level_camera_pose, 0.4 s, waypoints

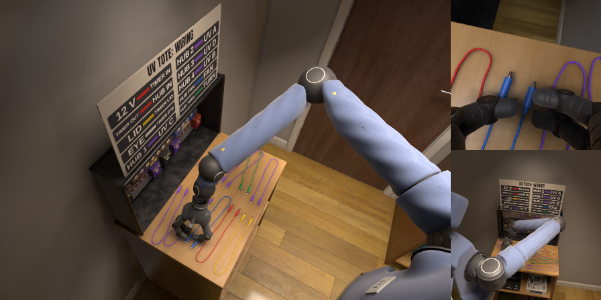R -62 1123 423, -19 93 -32, -93 -6 36, 15, tips 0 -20 159, 15 17 160, -15 18 160. Base. Camera 1132, 5 79 61, 100 -7 0
R485781356481593468407494536015t500500500i500500500m500500500 B500500500

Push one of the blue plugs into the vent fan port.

R485780356482593467407495536015t500501500
